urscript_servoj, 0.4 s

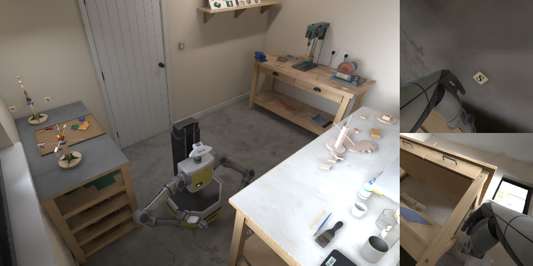R joints 26 86 -84 139 -73 -62 130, 436 -227 366, 75 30 -59, 56 17 81, 23, tips 15 31 134, 25 70 135, 7 71 135, -11 43 71. L joints 25 50 -73 116 -4 -59 -43, 556 215 121, 86 33 -38, 5 70 71, 32, tips 14 -17 123, 17 -84 125, 6 -47 80, -10 -43 71. Torso joints 95. Base. Camera 1238 -932 2081, -63 51 -59, 62 78 0
servoj([0.4582, 1.4956, -1.4679, 2.4288, -1.2821, -1.0872, 2.2640]) # right
rq_move(198) # right
set_thumb([0.015, 0.031, 0.134]) # right
set_index([0.025, 0.070, 0.135]) # right
set_middle([0.007, 0.071, 0.135]) # right
set_ring([-0.011, 0.043, 0.071]) # right
servoj([0.4446, 0.8765, -1.2662, 2.0286, -0.0758, -1.0247, -0.7434]) # left
rq_move(176) # left
set_thumb([0.014, -0.017, 0.123]) # left
set_index([0.017, -0.084, 0.125]) # left
set_middle([0.006, -0.047, 0.080]) # left
set_ring([-0.010, -0.043, 0.071]) # left
set_torso([0.095])
set_base([0.000, 0.000, 0.0000])

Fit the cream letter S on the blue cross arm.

servoj([0.4574, 1.4938, -1.4685, 2.4266, -1.2836, -1.0877, 2.2643]) # right
rq_move(197) # right
set_thumb([0.016, 0.031, 0.134]) # right
set_index([0.025, 0.071, 0.136]) # right
set_ring([-0.011, 0.044, 0.071]) # right
servoj([0.3721, 0.8333, -1.1045, 2.0062, 0.0651, -0.9691, -0.4695]) # left
set_thumb([0.014, -0.018, 0.123]) # left
set_middle([0.006, -0.047, 0.081]) # left
set_ring([-0.011, -0.043, 0.071]) # left
set_torso([0.096])
set_base([0.000, 0.000, 0.0002])
